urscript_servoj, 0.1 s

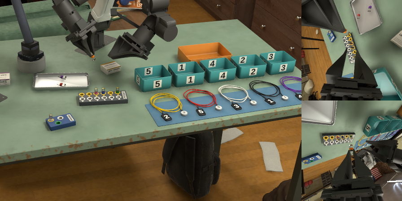R joints 61 -2 108 45 116 74, 273 9 140, 60 18 -78, 21 91 37, 10. L joints 21 26 85 73 46 22, 324 60 130, -29 -63 -72, -15 78 -61, 26. Camera 1239 -1146 882, -45 72 -52, 83 55 5
servoj([1.0676, -0.0371, 1.8838, 0.7767, 2.0292, 1.2849]) # right
rq_move(220) # right
servoj([0.3651, 0.4482, 1.4816, 1.2741, 0.8101, 0.3865]) # left
rq_move(168) # left

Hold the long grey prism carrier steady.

servoj([1.0434, -0.0654, 1.9325, 0.7290, 1.9793, 1.1336]) # right
rq_move(254) # right
servoj([0.3959, 0.4676, 1.3974, 1.3039, 0.8470, 0.1297]) # left
rq_move(13) # left
